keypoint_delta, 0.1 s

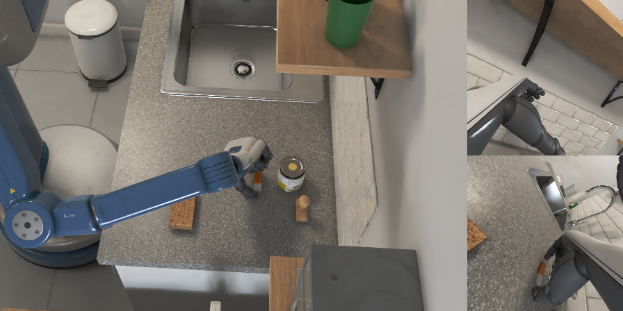R 80 1299 758, 43 90 -3, 6 0 100, 51, tips 22 17 177, 22 116 178, 9 62 106, -14 57 94, -31 56 85. L 129 941 1124, 35 32 -88, -93 24 -28, 136, tips 21 15 175, 30 -148 177, 6 -149 178, -18 -150 173, -40 -147 146. Camera 1327, 2 84 54, 100 -2 0

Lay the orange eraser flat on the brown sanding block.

R500506501500500499501500499t500499500i500500500m500500500r500500499l501500499 L500500500501500501500500501
